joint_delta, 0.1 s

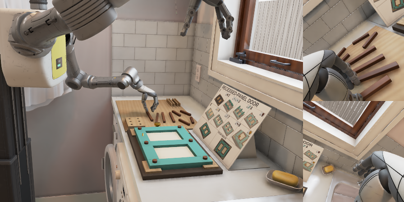R joints 79 74 -38 93 -104 95 -141, 626 -316 528, 0 0 -100, 99 -11 0, 104, tips 9 -10 133, 25 112 135, 7 113 135, -11 113 131. L joints -3 44 -17 121 15 -68 43, 522 392 57, 5 0 -100, -99 -13 -5, 16, tips 16 -34 134, 25 -66 136, 7 -67 135, -12 -67 131. Torso joints 915. Base. Camera 423 -1147 560, 7 96 -28, 100 -6 5

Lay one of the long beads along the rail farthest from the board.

L499498499496498504499501t500500499i500499500m500499500r500499500 B500500500
